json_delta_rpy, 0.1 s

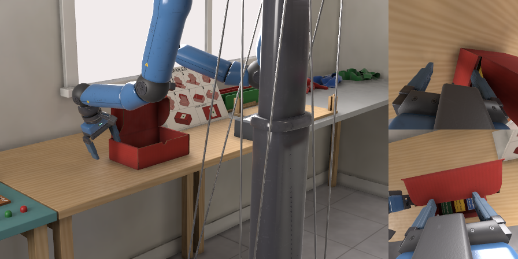R 496 48 222, 52 7 -85, 13 -99 0, 90. L 504 219 71, 11 -40 -91, 12 -90 41, 94. Base. Camera -1184 1132 675, 76 -59 -27, -61 -79 1

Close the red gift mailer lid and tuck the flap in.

{"right": {"position": {"x": 1.1, "y": -0.1, "z": 17.0}, "rotation": {"roll": -0.4, "pitch": 2.9, "yaw": -0.1}}}
